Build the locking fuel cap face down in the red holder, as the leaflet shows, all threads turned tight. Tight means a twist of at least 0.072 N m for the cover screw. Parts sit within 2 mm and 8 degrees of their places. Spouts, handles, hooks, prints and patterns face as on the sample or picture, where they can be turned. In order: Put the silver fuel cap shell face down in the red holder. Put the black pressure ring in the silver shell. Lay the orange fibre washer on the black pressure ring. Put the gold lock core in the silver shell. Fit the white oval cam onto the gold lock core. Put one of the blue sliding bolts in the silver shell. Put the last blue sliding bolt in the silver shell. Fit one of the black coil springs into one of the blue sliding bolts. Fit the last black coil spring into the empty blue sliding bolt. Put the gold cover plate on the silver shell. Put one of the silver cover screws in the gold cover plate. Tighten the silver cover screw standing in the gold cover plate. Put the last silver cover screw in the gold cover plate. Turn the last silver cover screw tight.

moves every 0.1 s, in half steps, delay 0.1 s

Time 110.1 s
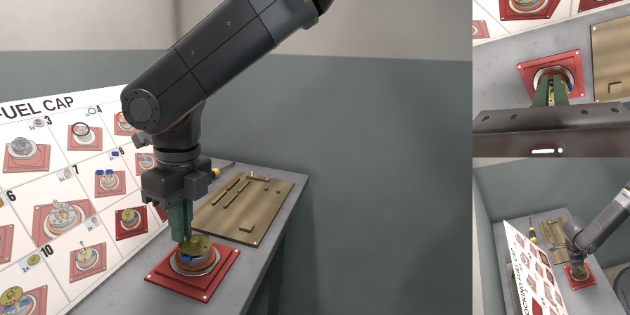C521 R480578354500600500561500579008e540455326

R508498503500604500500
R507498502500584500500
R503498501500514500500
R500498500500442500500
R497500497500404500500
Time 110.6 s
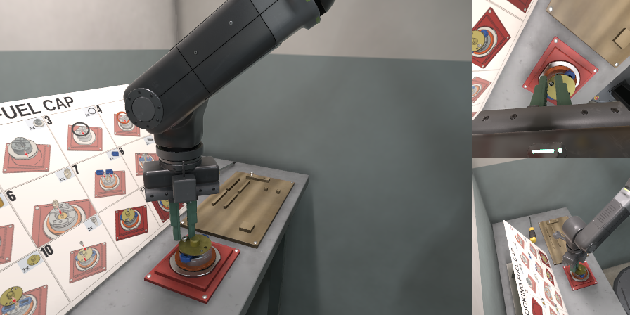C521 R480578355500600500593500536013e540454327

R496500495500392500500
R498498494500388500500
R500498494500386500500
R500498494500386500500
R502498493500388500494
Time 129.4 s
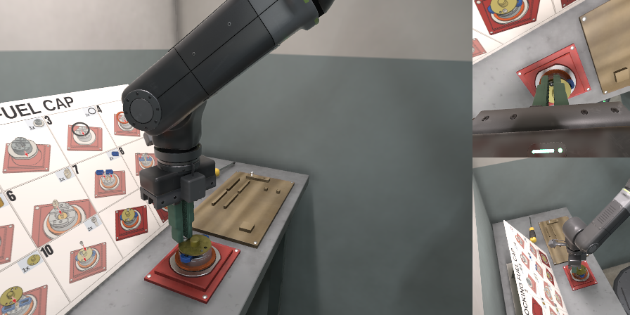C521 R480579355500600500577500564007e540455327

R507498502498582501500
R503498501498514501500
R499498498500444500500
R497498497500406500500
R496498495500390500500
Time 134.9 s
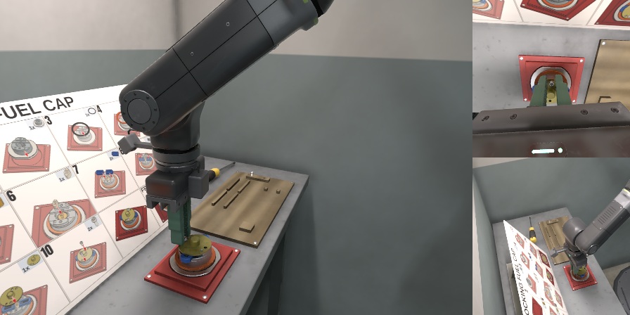C521 R479579354500600500516500599013e540455326

R504500494500396500500
R505498496500416500500
R502498499500484500500
R501498502500556500500
R500498506500596500497
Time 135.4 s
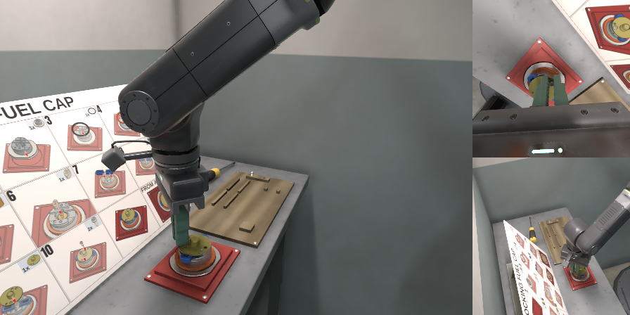C521 R479579353500600500462500592008e540455325

R503498507501610502500
R503498507501614502500
R505498507498614501500
R507498506498614501500
R506498504500612500506
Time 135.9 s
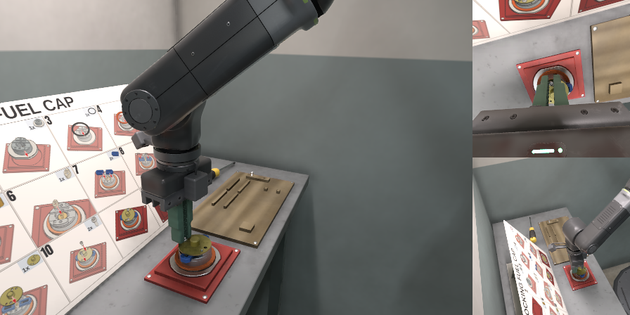C521 R480579355500600500561500579008e540455326

R508498503500604500500
R507498502500584500500
R504498500500516500500
R499500498500444500500
R497500497500404500500
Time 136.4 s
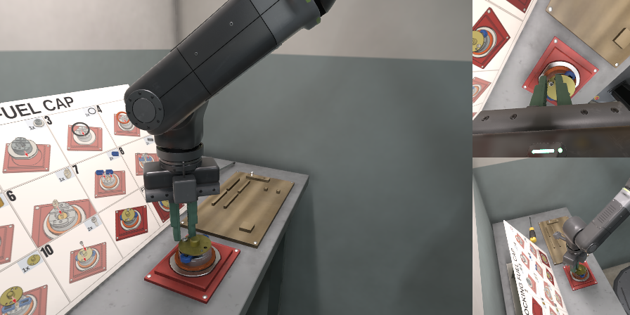C521 R481579355500600500593500536014e540455327

R497498497500390500500
R498498494500386500500
R500498494500386500500
R500498494500386500500
R502498493500388500494
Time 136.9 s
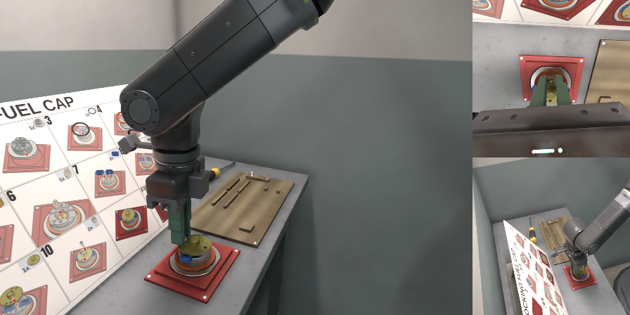C521 R479579354500600500515500599014e540455326

R504500494500396500500
R503498497500418500500
R502498499500486500500
R501498502500556500500
R502498506500596500500
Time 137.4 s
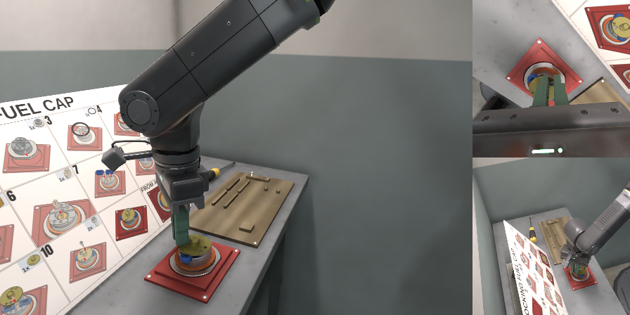C521 R479579353500600500462500593008e540455326

R502498506500610500500
R503498507501612502497
R505498507501614502500
R507498506498614501500
R507498506498612501506
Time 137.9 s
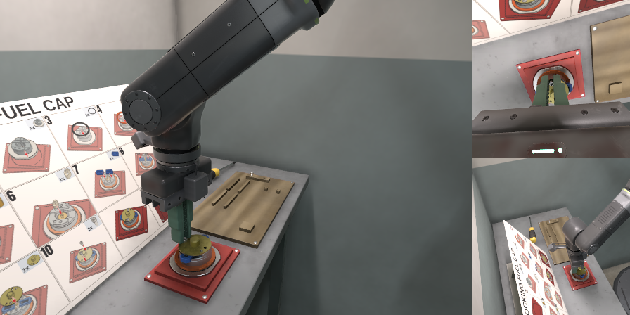C521 R480579354500600501561500579008e540455326

R508498503500604500500
R507498502500584500500
R502498499500516500500
R499498498500444500500
R497500497500404500500
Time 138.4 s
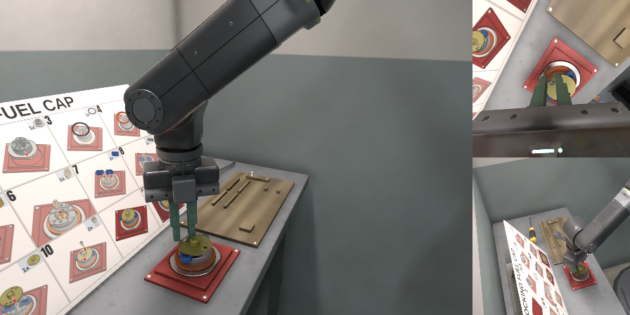C521 R480579355500600501593500536014e540455327

R497500497500390500500
R499498496500386500500
R500498494500386500500
R500498494500386500500
R502498493500390500494
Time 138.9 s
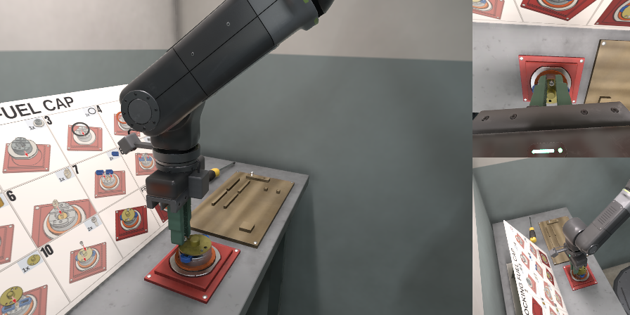C521 R479579354500600500526500597014e540455326

R502498495500408500500
R503498497500432500500
R503500497500464500500
hold
R502500499500498500500
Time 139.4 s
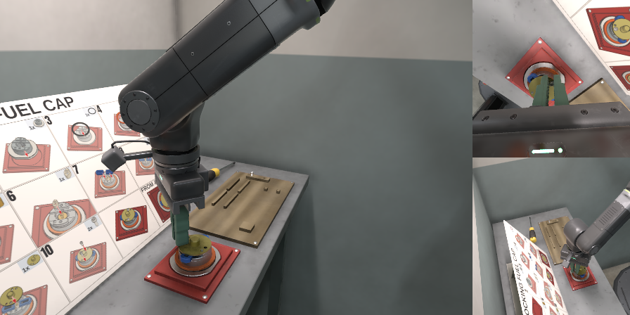C521 R479579353500600500454500589008e540455325

R503500501500500500497
hold
hold
R503500501500526500500
R501500504500556500500
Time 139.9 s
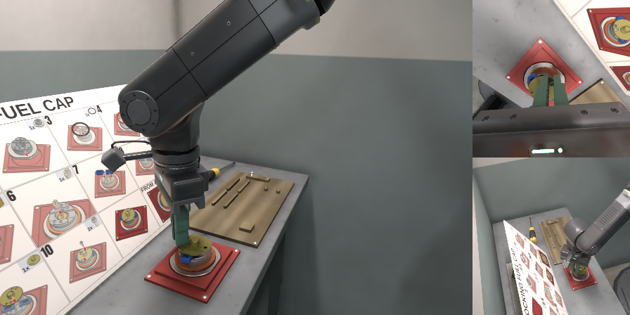C521 R479579353500600500456500590008e540455325

R502500506500584500500
R502500506501604502500
R503500507501612502500
R505500507498614501500
R507500506498614501500
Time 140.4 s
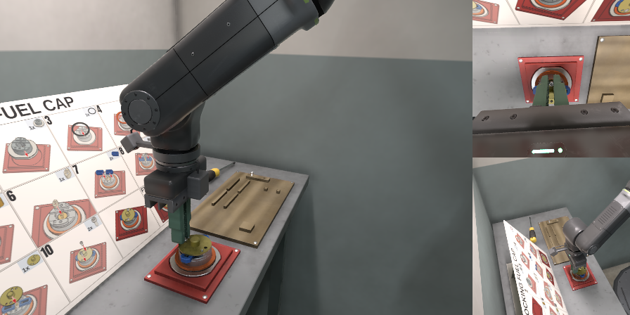C521 R479579354500600500543500590008e540455326

R507498506500612500506
R508498503500604500500
R507498502500584500500
R503498501500514500500
R499500498500442500500
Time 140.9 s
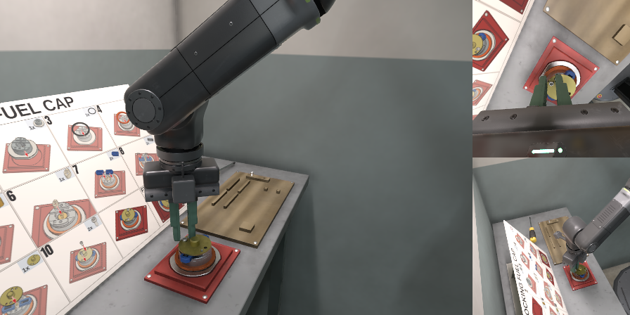C521 R481579355500600500597500525014e540455327

R497500497501404502500
R497498497501392502500
R498500494500388500500
R500500494500386500500
R500500494500386500500
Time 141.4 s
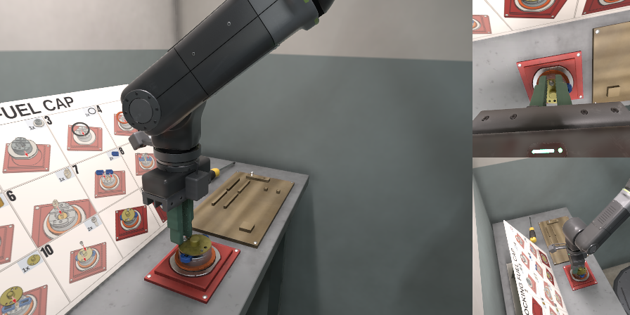C521 R480579354500600500537500593014e540455326

R502500493500388500494
R502500495500394500500
R503498497500416500500
R504496499500486500500
R501496504500556500500
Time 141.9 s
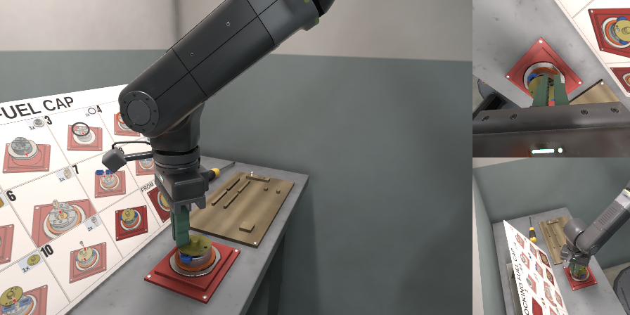C521 R480579353500600500452500588008e540455326

R500498506500596500500
R500498506501610502497
R503498507501614502505
R505498507500614500500
R508498505499614498500
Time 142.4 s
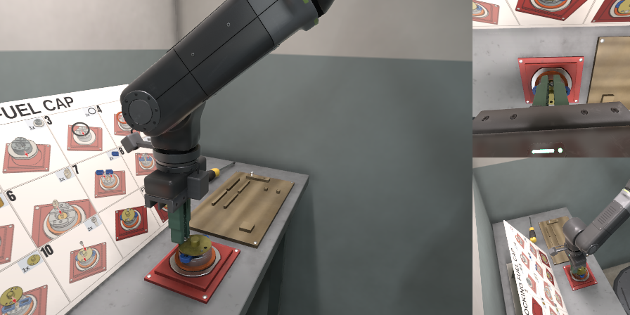C521 R479579354499600500543500591008e540455326

R510498503498614501510
R510498503498606501505
R507500502500582500500
R503500501500514500500
R499500498500444500500
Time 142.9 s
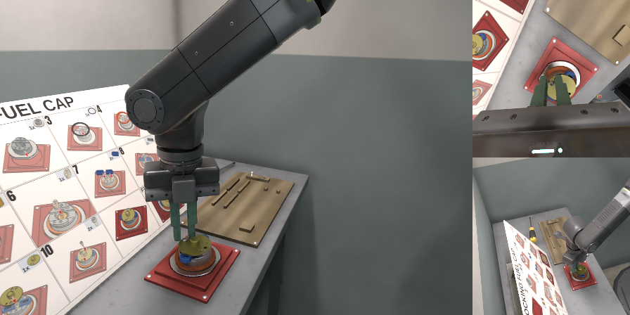C521 R481579355500600500597500525013e540455327

R497500497500404500500
R496500495500390500500
R498500494500386500500
R499500496500386500500
R500500496500386500500
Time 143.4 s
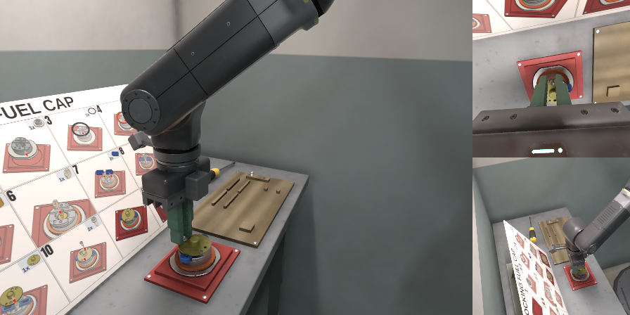C521 R480579354500600500536500593013e540455326

R502500493501390502500
R502500495501414502500
R503500497500442500500
R503500497500462500500
R501500497500474500487
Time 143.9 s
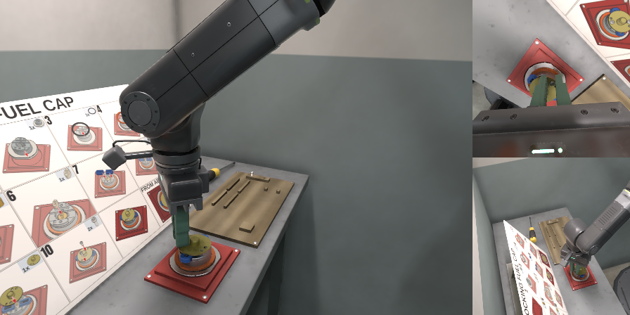C521 R480579353500600500458500591013e540455326

R502500499500486500500
hold
hold
R503498501500504500500
R503498501500524500500
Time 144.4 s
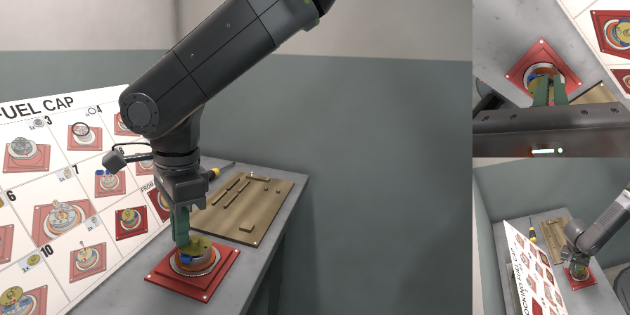C521 R479579353500600500451500587008e539455326

R501498502500544500500
R501498504500554500500
R501498504500552500500
R503498501500532500500
hold
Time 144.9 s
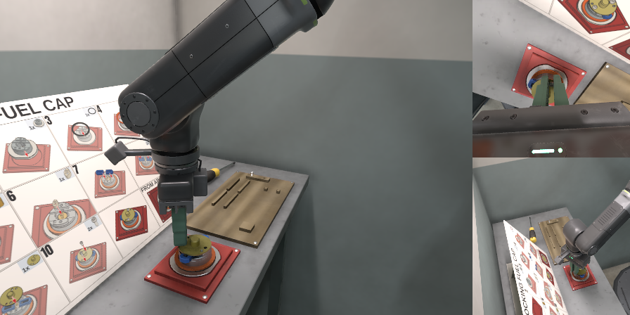C521 R479579353500600500488500599008e539455326

hold
R502498499500500500510
R503498501500500500505
hold
hold
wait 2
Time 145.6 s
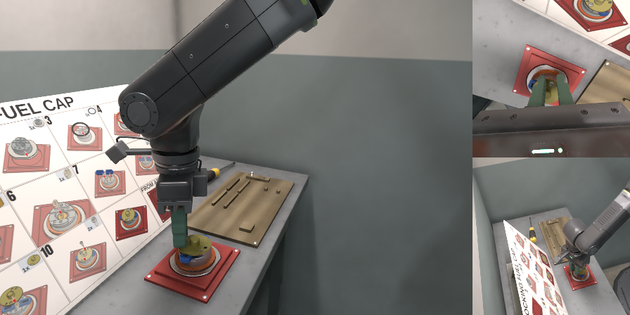C521 R479579353500600500490500599014e539455326

R502500499501494502500
R503500497501464502500
R503498497500436500500
R503498497500444500500
R504498499500466500487
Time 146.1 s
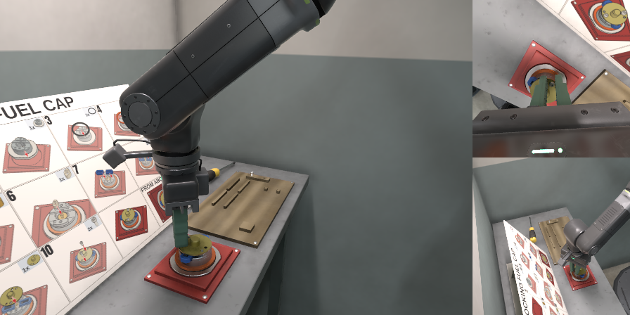C521 R479579353500600500465500594013e539455326

R504498499500484500500
hold
hold
R502500499500504500500
R501500502500524500500
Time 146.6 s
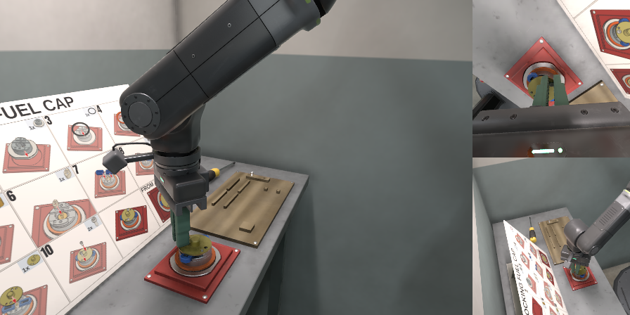C521 R480579353500600500450500587008e540455325

R501500502500544500500
R501500504500554500500
R501500504500552500500
R501500502500534500500
R503500501
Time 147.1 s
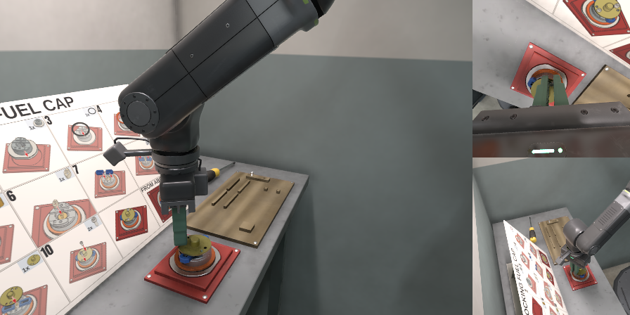C521 R479579353500600500484500599007e539455326

hold
hold
R503500501500500500510
R503500501500500500506
hold
hold
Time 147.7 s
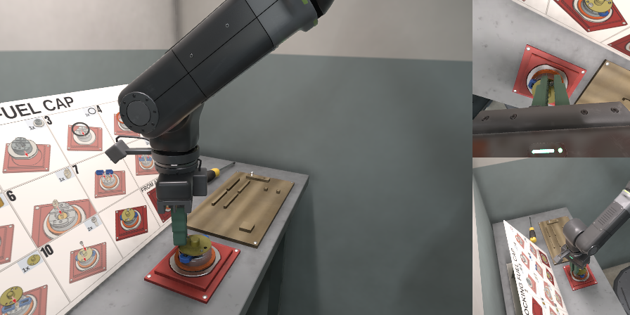C521 R479579353500600500490500599009e539455326

hold
hold
R502498499501480502500
R503498497501446502500
R504498494500436500500
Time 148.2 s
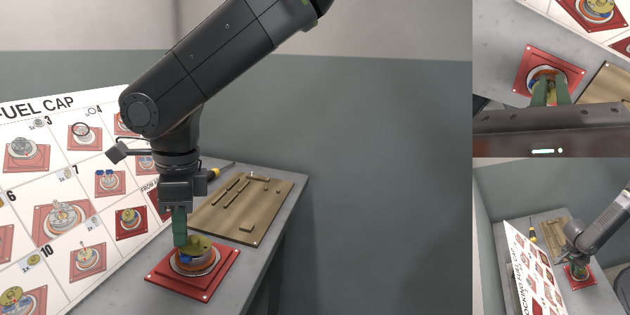C521 R479579353500600501484499599013e539455326

R503498497500454500500
R502498499500478500487
R503500501500492500500
hold
hold
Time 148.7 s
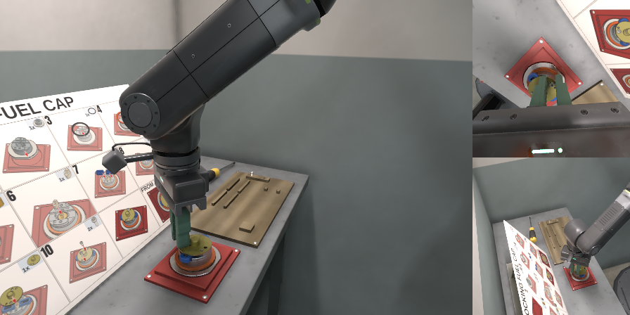C521 R480579353500600500450500587009e539455325

hold
hold
R503498501500514500500
R501498502500536500500
R501498502500550500500
R501498504500554500500
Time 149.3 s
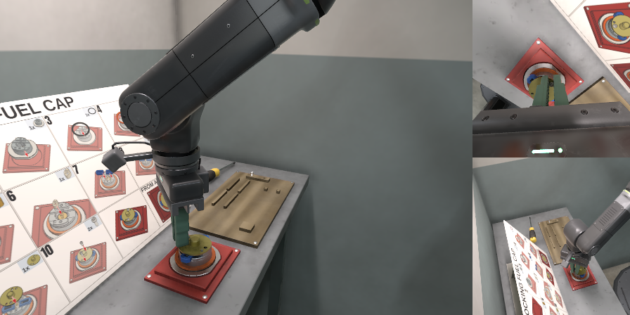C521 R479579353500600500462500592008e539455326

R503498501498542501500
R503498501498520501500
R503498501500506500500
hold
hold
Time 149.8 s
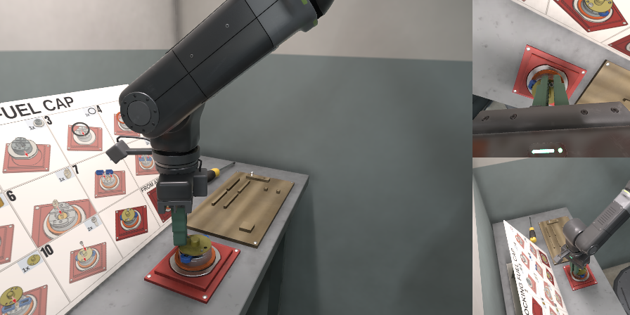C521 R479579353500600500490500600008e539455326

R502498499500500500510
R502498499500500500505
hold
hold
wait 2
R503490501
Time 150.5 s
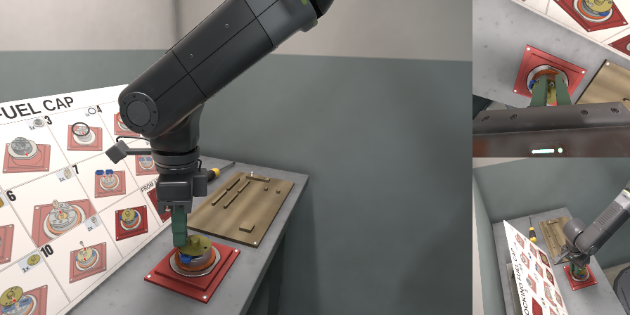C521 R479579353500600500490500600013e539455326

R503472501
R510460520
R525464553
R536474581500498500500
R540486592
